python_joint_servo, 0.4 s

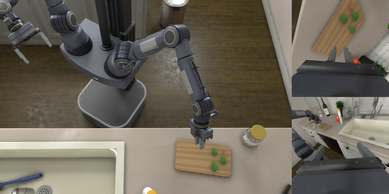R joints -26 -12 -15 115 42 58 107, 346 -65 318, 24 87 -43, 92 -34 -17, 110. L joints -67 -23 -122 81 -23 41 90, 265 734 108, 37 33 -87, 42 77 47, 25. Torso joints 522. Camera 693 649 1296, -38 -19 -90, -52 86 4
right.servo_j([-0.449, -0.216, -0.260, 2.009, 0.739, 1.020, 1.866])
right.gripper.move(0.110)
left.servo_j([-1.165, -0.410, -2.122, 1.409, -0.396, 0.722, 1.573])
left.gripper.move(0.025)
torso.move(0.522)

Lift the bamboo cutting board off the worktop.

right.servo_j([-0.449, -0.215, -0.262, 2.012, 0.740, 1.019, 1.863])
left.servo_j([-1.394, -0.565, -2.252, 1.316, -0.893, 0.659, 1.971])
torso.move(0.523)
